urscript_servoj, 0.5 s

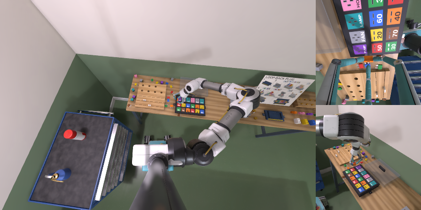R joints 103 51 -137 98 -74 42 77, 498 -200 80, 7 24 -97, -73 67 12, 27, tips 0 -22 199, 19 12 200, -14 8 198. Torso joints 494. Base. Camera 35 -8 1137, 36 0 -93, -1 -100 0
servoj([1.8031, 0.8905, -2.3835, 1.7075, -1.2933, 0.7252, 1.3516])
rq_move(216)
set_thumb([0.000, -0.022, 0.199])
set_index([0.019, 0.012, 0.200])
set_middle([-0.014, 0.008, 0.198])
set_torso([0.494])
set_base([0.000, 0.000, 0.0000])

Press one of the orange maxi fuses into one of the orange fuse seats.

servoj([1.7802, 1.3288, -2.1867, 1.9899, -1.9184, 0.8950, 2.4923])
rq_move(237)
set_thumb([0.000, -0.018, 0.198])
set_index([0.015, 0.007, 0.198])
set_torso([0.489])
